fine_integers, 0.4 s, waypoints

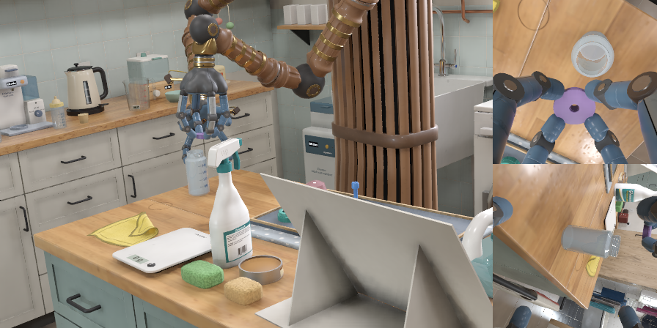R 478 -149 108, 41 81 -42, 77 -5 64, 169, tips 0 -95 179, 95 0 179, 0 94 179, -95 0 179. L 589 35 186, 14 2 -99, -16 -99 -5, 39, tips 0 29 179, 29 0 179, 0 -30 179, -29 0 179. Camera 1559 1820 632, -51 -82 -26, -83 54 -9
47818,-14940,10772,-14781,-20353,-15817,16943,0,-9458,17885,9459,2,17911,-2,9445,17914,-9451,2,17913,58853,3493,18633,-30893,2486,-2202,3890,0,2861,17862,2924,-2,17884,-37,-2989,17853,-2915,6,17885

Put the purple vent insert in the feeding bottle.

47810,-14960,10762,-14788,-20371,-15798,16954,0,-9438,17929,9428,2,17852,-1,9523,17853,-9517,2,17854,60031,-809,16077,-31314,2300,67,2447,0,2415,17663,2197,-1,17575,-32,-2293,17564,-2193,0,17578
